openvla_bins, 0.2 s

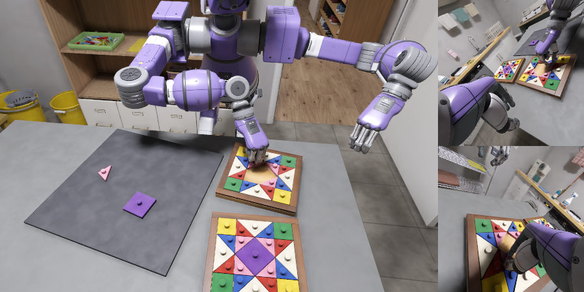R 111 38 845, -1 73 68, 49 60 -63, 1, tips 15 35 125, 16 59 126, 7 44 69, -10 41 61. L 381 -11 740, -1 74 67, 73 -45 51, 25, tips 15 -27 124, 21 -67 125, 4 -67 125, -12 -67 122. Base. Camera 638, 1 -74 -67

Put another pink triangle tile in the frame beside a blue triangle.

127 128 130 128 128 128 0 128 128 128 128 128 128 128 128 128 128 128 128 128 128 128 128 128 128 65 128 128 128 128 128 128 128 128 128 128 128 128 128 128 128
